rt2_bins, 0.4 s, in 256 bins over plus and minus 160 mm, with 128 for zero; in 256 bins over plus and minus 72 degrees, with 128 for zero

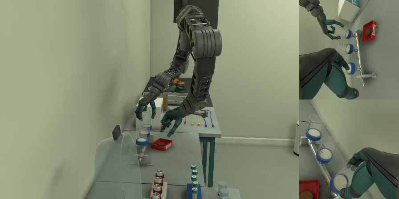R 260 20 162, -1 -1 -100, 85 53 -1, 57, tips 15 11 124, 24 83 125, 6 83 125, -10 40 66. L 138 291 176, 49 29 -82, -50 86 0, 37, tips 15 -11 125, 15 -82 126, 6 -44 74, -10 -40 66. Base. Camera 61 1831 718, 10 -97 -24, -99 -10 1

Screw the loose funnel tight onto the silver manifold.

0 127 129 127 129 128 202 104 128 128 128 128 128 128 128 128 128 128 128 128 128 128 128 128 128 128 156 128 128 128 128 128 128 128 128 128 128 128 128 128 128 128
